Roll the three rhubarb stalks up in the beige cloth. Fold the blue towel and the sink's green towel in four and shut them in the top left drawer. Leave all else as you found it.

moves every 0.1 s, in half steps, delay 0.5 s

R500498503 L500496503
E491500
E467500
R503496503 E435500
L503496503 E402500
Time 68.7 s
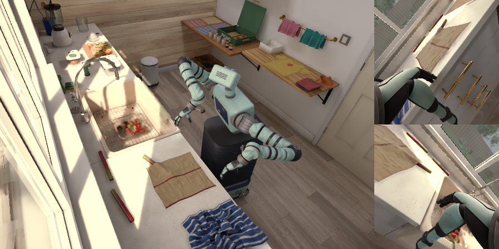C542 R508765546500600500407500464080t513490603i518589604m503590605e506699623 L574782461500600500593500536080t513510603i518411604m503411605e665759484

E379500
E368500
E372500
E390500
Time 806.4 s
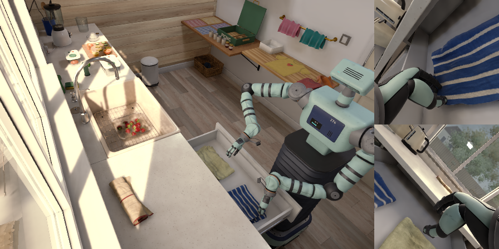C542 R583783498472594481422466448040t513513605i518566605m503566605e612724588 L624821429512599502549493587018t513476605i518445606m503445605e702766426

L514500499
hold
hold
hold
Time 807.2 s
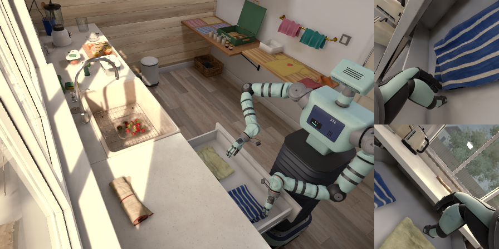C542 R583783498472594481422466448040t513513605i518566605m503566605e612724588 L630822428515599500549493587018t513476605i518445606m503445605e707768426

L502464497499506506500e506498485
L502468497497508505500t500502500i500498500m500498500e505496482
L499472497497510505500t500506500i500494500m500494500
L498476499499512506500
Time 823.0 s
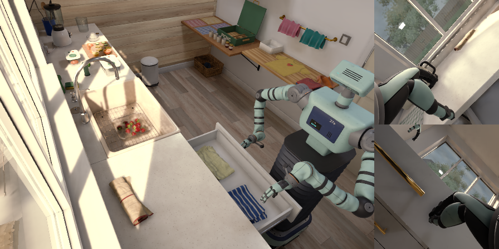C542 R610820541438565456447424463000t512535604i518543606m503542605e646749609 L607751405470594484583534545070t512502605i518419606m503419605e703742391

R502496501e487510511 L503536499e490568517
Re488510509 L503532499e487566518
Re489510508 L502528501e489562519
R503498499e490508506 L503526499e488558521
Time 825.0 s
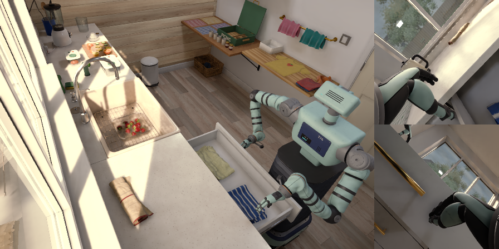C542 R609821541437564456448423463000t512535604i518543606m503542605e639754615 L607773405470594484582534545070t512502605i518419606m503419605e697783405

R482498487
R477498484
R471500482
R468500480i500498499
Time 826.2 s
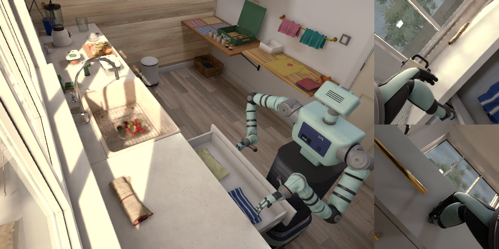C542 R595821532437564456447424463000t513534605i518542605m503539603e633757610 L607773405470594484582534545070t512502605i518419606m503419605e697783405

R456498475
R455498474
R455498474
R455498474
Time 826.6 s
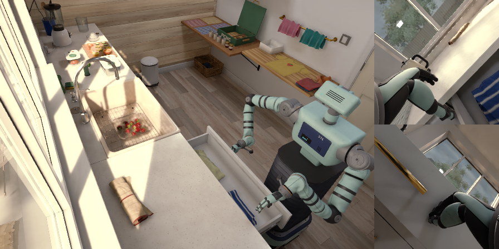C542 R586821527437564456447423463000t513534605i518542605m504538603e629759607 L607773405470594484582534545070t512502605i518419606m503419605e697783405

R455498474t500503498e475504475
R455498474
R455498474
R456498475
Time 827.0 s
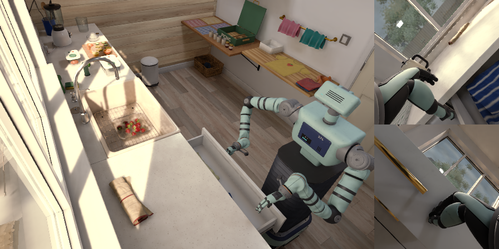C542 R576822522437564456447423463000t513534605i518542605m504538603e626761602 L607773405470594484582534545070t512502605i518419606m503419605e697783405

R456496475
R458496476t500504499
R460498477
R459498479e480502470
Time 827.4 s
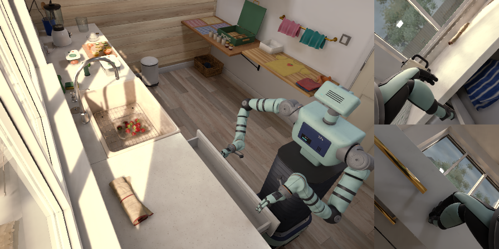C542 R567822516437564456447423463000t513534604i518542605m504538603e621762597 L607773405470594484582534545070t512502605i518419606m503419605e697783405

R461496480
R463496479
R465496480
R469498482
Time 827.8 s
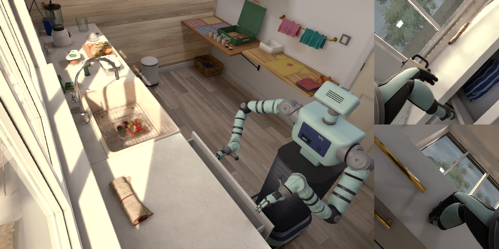C542 R558822511437564456447423463000t512534604i518542605m504538603e618764592 L607773405470594484582534545070t512502605i518419606m503419605e697783405

R470498483
R471496486
R475496488
R476496489
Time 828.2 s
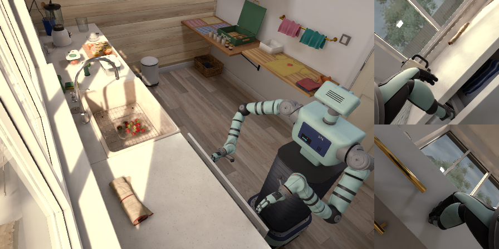C542 R550822507437564456447423463000t512534604i518542605m504538603e615765586 L607773405470594484582534545070t512502605i518419606m503419605e697783405

R479496488
R481496489
R481496489
R483498490
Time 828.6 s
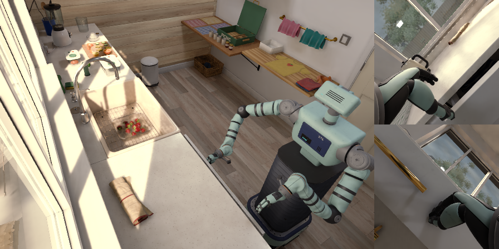C542 R544822504437564456447423463000t512534604i518542605m504538603e613766582 L607773405470594484582534545070t512502605i518419606m503419605e697783405

R483498490
R484496491e488496480
R483496493e487496481
R485496494
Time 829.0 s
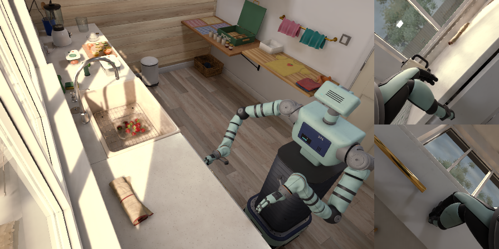C542 R540822502437564456447423463000t512534604i518542605m504538603e611767579 L607773405470594484582534545070t512502605i518419606m503419605e697783405

R486498492
R488498493
R490496494
R493496496
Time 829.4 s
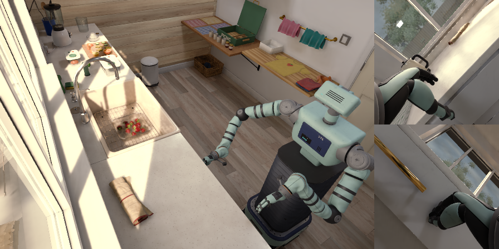C542 R537822500437564456447423463000t513534604i518542605m504538603e610766576 L607773405470594484582534545070t512502605i518419606m503419605e697783405

hold
hold
R493496496
R486496492
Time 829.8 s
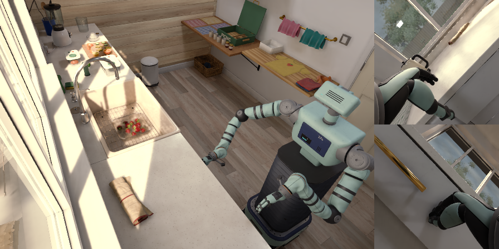C542 R535822499437564456447423463000t513534604i518542605m504538603e609767573 L607773405470594484582534545070t512502605i518419606m503419605e697783405

R483498490
R481498489
R481496489
R484496491
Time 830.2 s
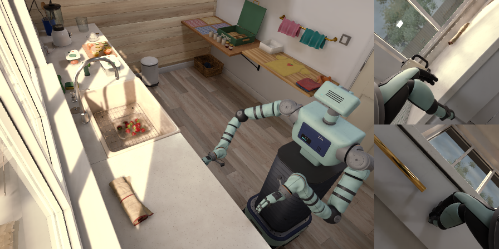C542 R534822498437564456447423463000t512534604i518541605m504538603e609767573 L607773405470594484582534545070t512502605i518419606m503419605e697783405

R488496493
R493496496
R497496498
R497496498
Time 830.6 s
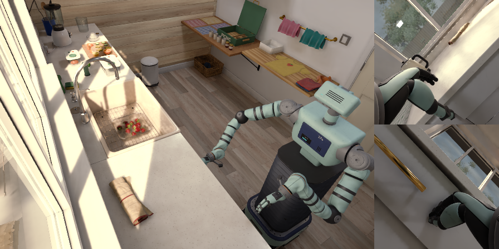C542 R530822496437564456447423463000t513534604i518542605m504538603e608767569 L607773405470594484582534545070t512502605i518419606m503419605e697783405

R498496496
R497496496
R497498496
Rm500502501
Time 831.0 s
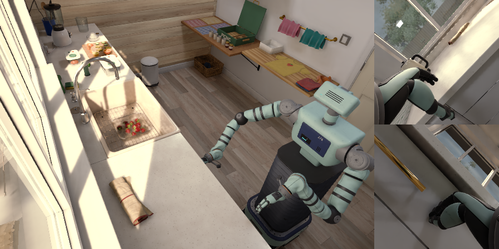C542 R528822495437564456447423463000t512535604i518542605m503541604e607767566 L607773405470594484582534545070t512502605i518419606m503419605e697783405

hold
hold
R511496504
R525496512
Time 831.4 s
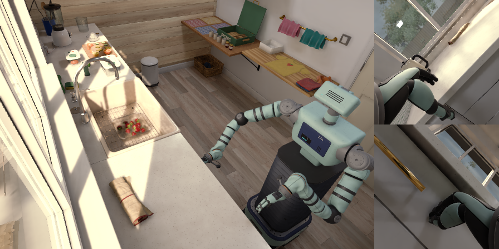C542 R527822495437564456447423463000t512534604i518542605m503539603e607768565 L608773405470594484582534545070t512502605i518419606m503419605e697783405

R535494520
R539490524
R542490524
R544494525t500503499e510490535
R545492526t500493501i500508502m500510502e509488537
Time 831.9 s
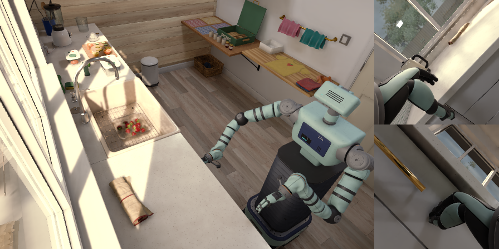C542 R528822495437564456447423463000t512534604i518542605m503541604e608767568 L607773405470594484582534545070t512502605i518419606m503419605e697783405

R549488528t500476502i502526503m499526503e513488542
R553486532t500465501i502532502m500535502e517486547
R556482536501500498500t500469500i500531499m500527500e519480548
R557480537i498518497m501517498e520478546
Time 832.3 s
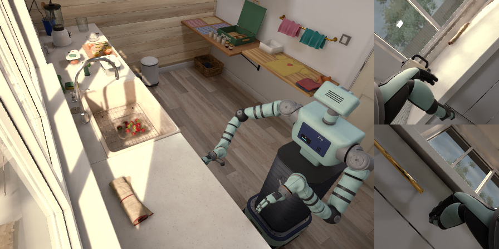C542 R537821500437565456447424463000t512535604i518542605m503541604e610766578 L607773405470594484582534545070t512502605i518419606m503419605e697783405

R559478538m500509498e520476546
R560480536501500498500m500505499e519474543
R558480535
R552480534i500501500
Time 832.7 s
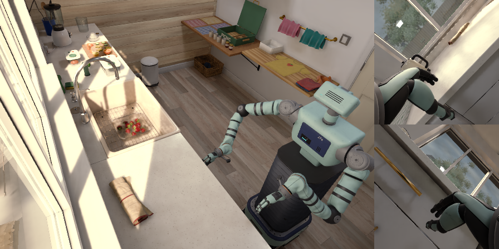C542 R548819507437565457447424463044t512511606i520567608m503568608e614762589 L607773405470594484582534545070t512502605i518419606m503419605e697783405

R549482532501498498500
R543484526
R534486521
R521490512
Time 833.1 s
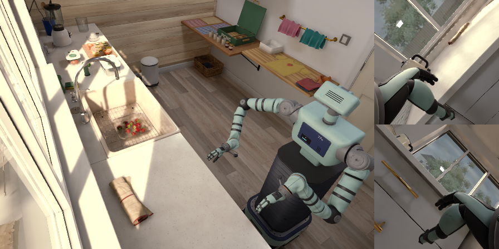C542 R561815516438566458445425462069t512498605i518580605m503580605e619756599 L607773405470594484582534545070t512502605i518419606m503419605e697783405

hold
hold
hold
hold
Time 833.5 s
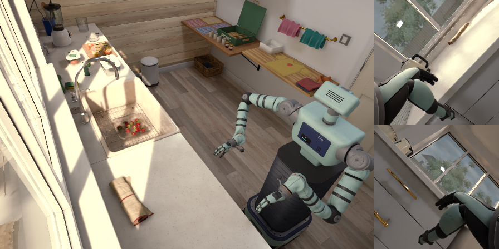C542 R571812523439567458445426462070t512498605i518581605m503580605e623751605 L607773405470594484582534545070t512502605i518419606m503419605e697783405

hold
hold
hold
hold
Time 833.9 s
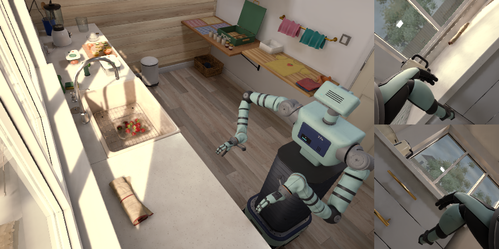C542 R572811524439567457445426462070t512498605i518581605m503580605e623750606 L607773405470594484582534545070t512502605i518419606m503419605e697783405

hold
hold
hold
hold
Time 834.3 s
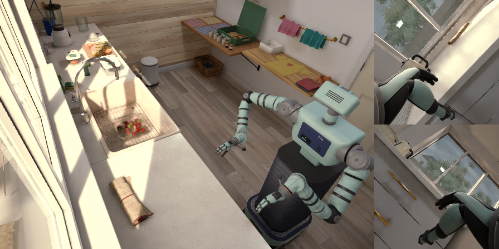C542 R572811524439567457445426462070t512498605i518581605m503580605e623750606 L607773405470594484582534545070t512502605i518419606m503419605e697783405

hold
hold
hold
hold
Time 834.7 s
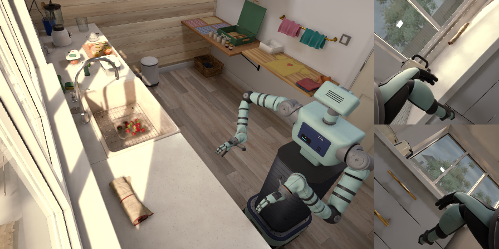C542 R572811524439567457445426462070t512498605i518581605m503580605e623750606 L607773405470594484582534545070t512502605i518419606m503419605e697783405

done
